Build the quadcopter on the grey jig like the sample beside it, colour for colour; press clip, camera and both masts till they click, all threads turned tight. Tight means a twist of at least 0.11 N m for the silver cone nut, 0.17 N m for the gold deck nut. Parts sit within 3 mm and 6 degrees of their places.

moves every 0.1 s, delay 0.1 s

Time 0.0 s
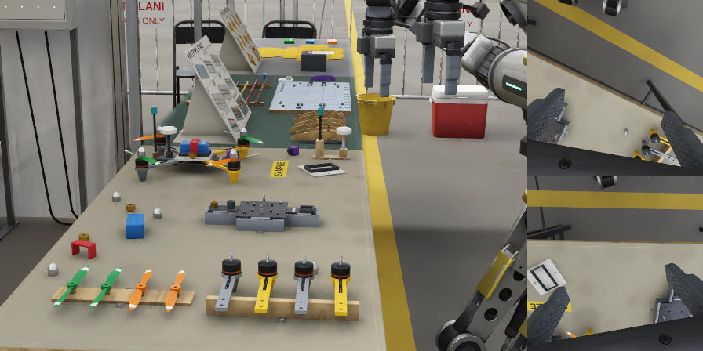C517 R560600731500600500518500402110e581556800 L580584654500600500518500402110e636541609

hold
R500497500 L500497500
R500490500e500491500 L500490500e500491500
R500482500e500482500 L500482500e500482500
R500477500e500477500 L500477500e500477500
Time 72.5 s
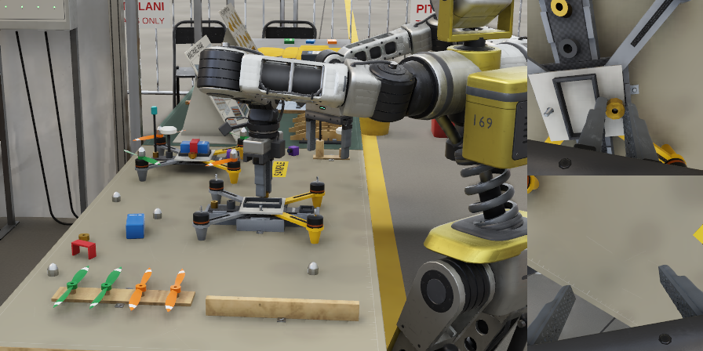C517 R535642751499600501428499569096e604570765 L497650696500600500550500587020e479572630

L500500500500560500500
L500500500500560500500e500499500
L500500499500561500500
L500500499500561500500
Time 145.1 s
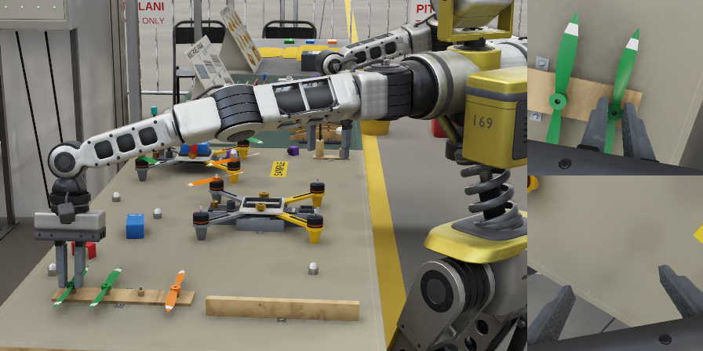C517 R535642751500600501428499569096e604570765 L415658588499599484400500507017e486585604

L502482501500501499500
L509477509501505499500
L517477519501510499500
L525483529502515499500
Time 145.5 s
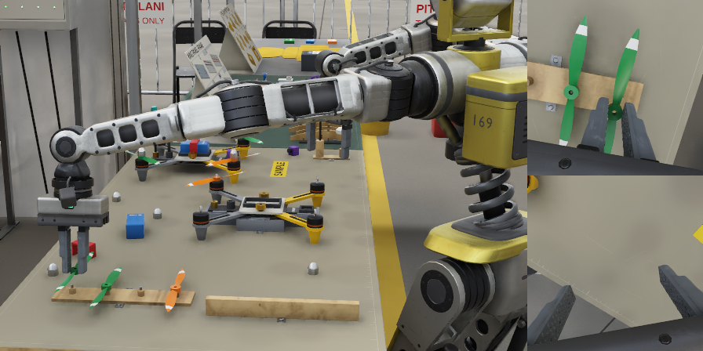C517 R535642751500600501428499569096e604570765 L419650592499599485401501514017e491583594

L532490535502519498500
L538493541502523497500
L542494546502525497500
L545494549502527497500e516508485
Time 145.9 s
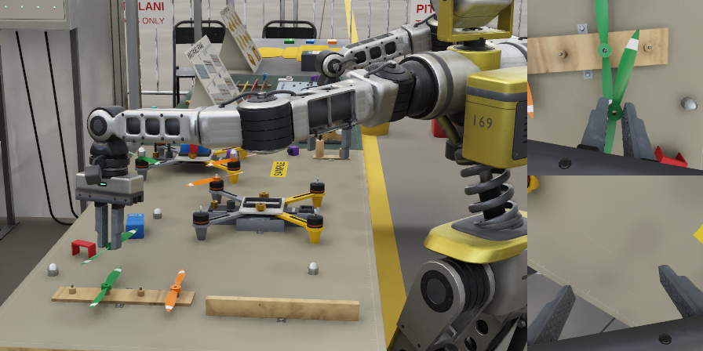C517 R535642751500600501428499569096e604570765 L432646606497599488409502540017e498586585

L546494550503528497500
L546495551503528497500
L546495551502527497500
L546495551502527498500e496500504
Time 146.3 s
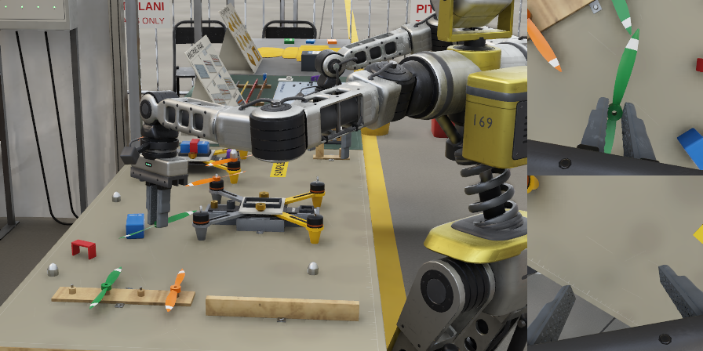C517 R535642751500600501428499569096e604570765 L451643627495600493432502573017e504588580

L546495550502528498500e493500506
L547494550502528499500e488495511
L547494551502528499500e483492517
L547496551502528499500e478490524
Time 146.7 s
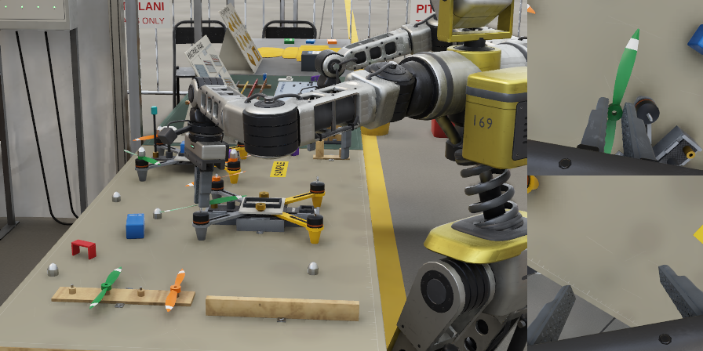C517 R535642751500600501428499569096e604570765 L470640649493600497466500594017e501587582

L546497550501528499500e475489530
L546499550501527500500e472487538
L546501550501527500500e472485546
L547502550501528500500e473482555
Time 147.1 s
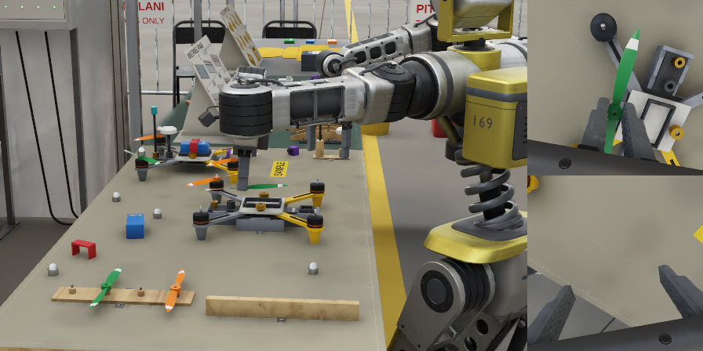C517 R535642751500600501428499569096e604570765 L491638673492600502510498599017e487580600

L546501550501528501500
L546501550501527502500
L547502550501527502500
L545501548501526501500
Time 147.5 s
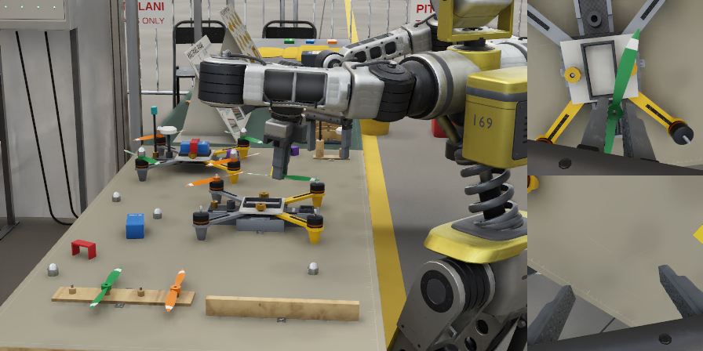C517 R535642751500600501428499569096e604570765 L508638691490599507545499590017e480575621

L541501545501524501500e504490567
L534501538501521502500
L527501529501516502500
L518501519500510501500
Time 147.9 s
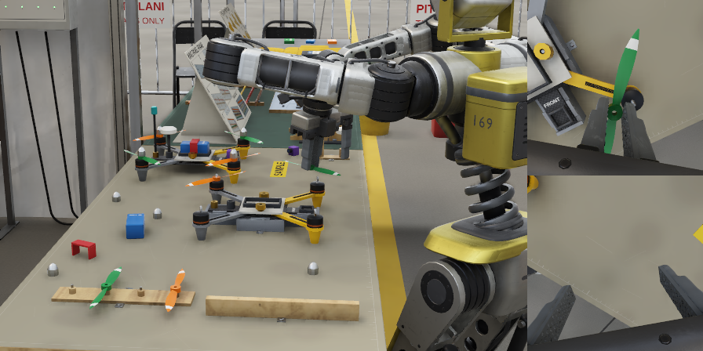C517 R535642751500600501428499569096e604570765 L524639709490599511572500570017e480571649

hold
L502500502
L500500500
hold
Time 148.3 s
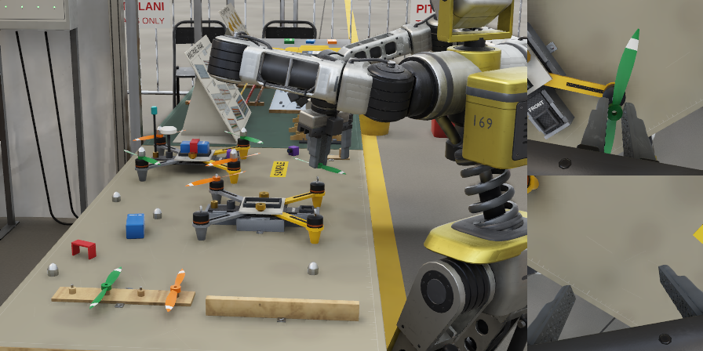C517 R535642751500600501428499569096e604570765 L527639713490599511575500566017e482571656

L499503500
L498507501500501500500
L498510502
L499511501
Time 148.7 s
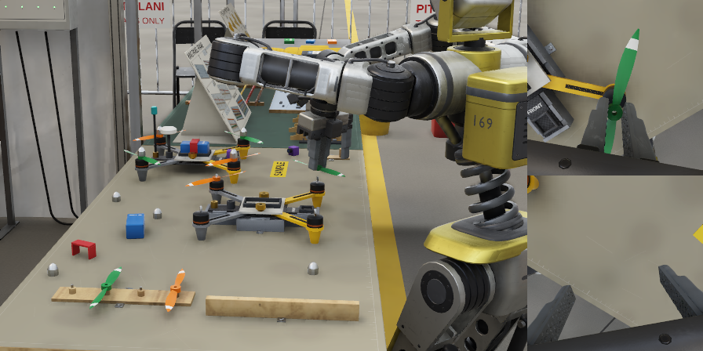C517 R535642751499600501428499569096e604570765 L526641713490599512576500565017e482571656

L500511500
L500510500
L500509500
L500508500
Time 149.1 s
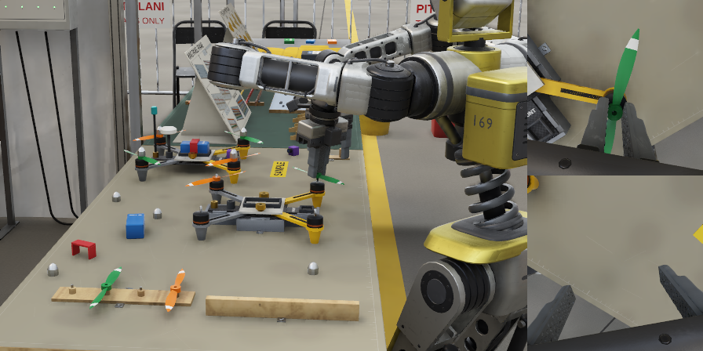C517 R535642751499600501428499569096e604570765 L526645713490599512576500565017e482574657

L500507500
hold
hold
hold
L500507500
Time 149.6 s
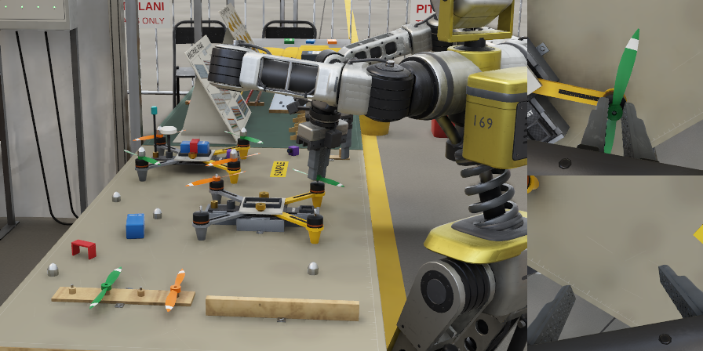C517 R535642751499600501428499569096e604570765 L526646713490599512576500565017e482575658

L500510500
L500511500
L500511500
L500511499
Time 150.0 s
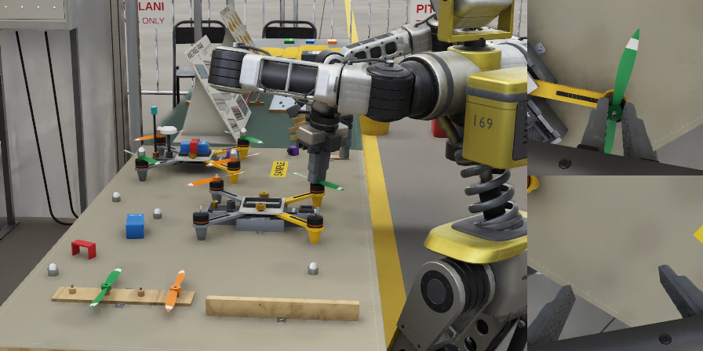C517 R535642751499600501428499569096e604570765 L526648713490599512576500565017e482576658

L500512499
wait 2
L500509499
L500506499
L500503499
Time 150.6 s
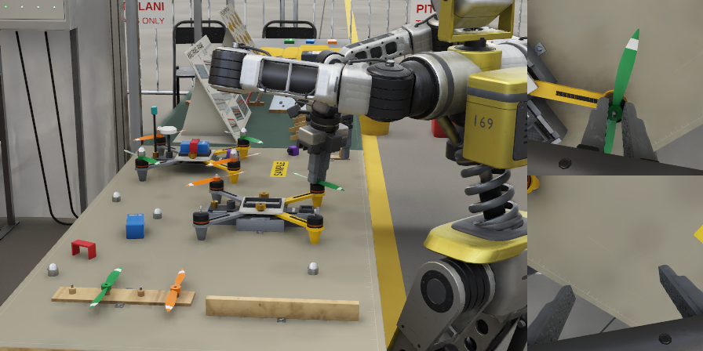C517 R535642751499600501428499569096e604571765 L526648713489599512576500565017e482576658

L500501500499500499513
hold
hold
hold
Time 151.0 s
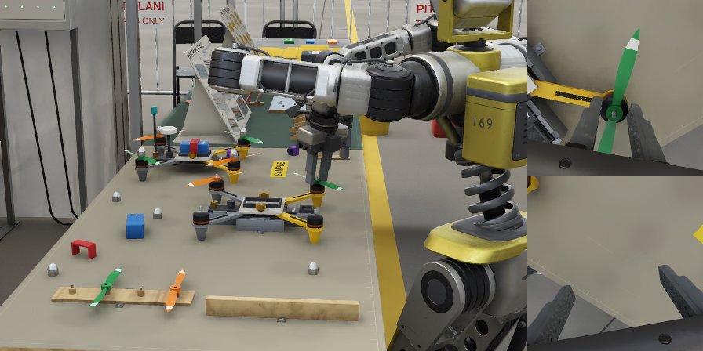C517 R535642751500600501428499569096e604571765 L526648713490599512576500565030e482576658

hold
hold
L489492495500497499500e497492487
L478484489500493499500
L464483483500489498500
